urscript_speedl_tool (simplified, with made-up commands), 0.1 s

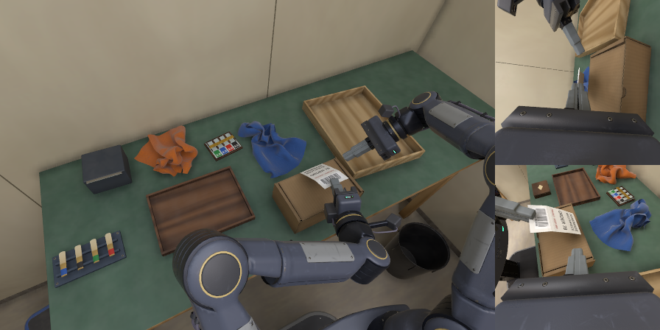R 297 634 480, -72 67 -15, -21 0 98, 0. L 232 610 371, 0 31 95, 15 94 -30, 0. Base. Camera 778, 1 82 58, 100 -1 0

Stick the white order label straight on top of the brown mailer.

right: speedl(in_tool([0.000, -0.004, 0.000, -0.03, 0.01, 0.04]), a=5)
right: rq_move(255)
left: speedl(in_tool([-0.006, 0.030, 0.006, 0.00, 0.00, 0.00]), a=5)
left: rq_move(254)
set_base([0.000, 0.000, 0.00])
